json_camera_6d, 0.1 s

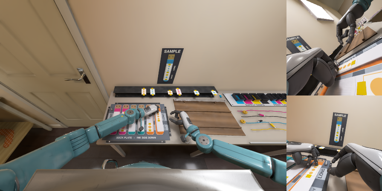R 184 136 622, -55 9 83, 21 -95 24, 9, tips 15 30 125, 15 64 125, 7 44 74. L 101 120 695, 51 29 81, -70 69 19, 0, tips 21 -44 80, 17 -49 125, 6 -44 75. Base. Head 0 50. Camera 628, 0 -64 -77
{"right": {"position": [0.184, 0.136, 0.622], "rotation": [-0.808, -0.306, -0.504, 0.207, -0.948, 0.243], "gripper": 0.009, "thumb": [0.015, 0.030, 0.125], "index": [0.015, 0.064, 0.125], "middle": [0.007, 0.044, 0.074]}, "left": {"position": [0.101, 0.120, 0.695], "rotation": [0.499, 0.666, -0.555, -0.702, 0.686, 0.192], "gripper": 0.000, "thumb": [0.021, -0.044, 0.080], "index": [0.017, -0.049, 0.125], "middle": [0.006, -0.044, 0.075]}, "base": [0.000, 0.000, 0.000], "head": [0.001, 0.872]}

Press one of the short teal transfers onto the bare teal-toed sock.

{"right": {"position": [0.191, 0.130, 0.623], "rotation": [-0.855, -0.271, -0.442, 0.215, -0.961, 0.172], "gripper": 0.010, "thumb": [0.015, 0.030, 0.125], "index": [0.015, 0.064, 0.125], "middle": [0.007, 0.044, 0.074]}, "left": {"position": [0.102, 0.121, 0.694], "rotation": [0.500, 0.666, -0.554, -0.703, 0.685, 0.190], "gripper": 0.000, "thumb": [0.021, -0.045, 0.080], "index": [0.017, -0.048, 0.125], "middle": [0.006, -0.044, 0.075]}, "base": [0.000, 0.000, 0.000], "head": [0.000, 0.871]}
